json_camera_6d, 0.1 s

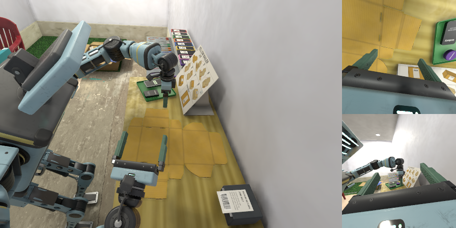R -77 68 508, 16 -87 46, 98 6 -21, 110. L -29 -86 946, -7 71 70, 0 -71 71, 110. Base. Camera 1582, 7 -73 -68
{"right": {"position": [-0.077, 0.068, 0.508], "rotation": [-0.155, -0.486, -0.860, 0.975, 0.063, -0.211], "gripper": 0.110}, "left": {"position": [-0.029, -0.086, 0.946], "rotation": [-0.997, -0.056, -0.049, 0.005, -0.706, 0.709], "gripper": 0.110}, "base": [0.000, 0.000, 0.000]}

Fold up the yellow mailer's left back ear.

{"right": {"position": [-0.085, 0.056, 0.567], "rotation": [-0.326, -0.558, -0.763, 0.945, -0.221, -0.242], "gripper": 0.110}, "left": {"position": [-0.030, -0.086, 0.946], "rotation": [-0.997, -0.056, -0.049, 0.005, -0.705, 0.709], "gripper": 0.110}, "base": [0.000, 0.000, 0.000]}
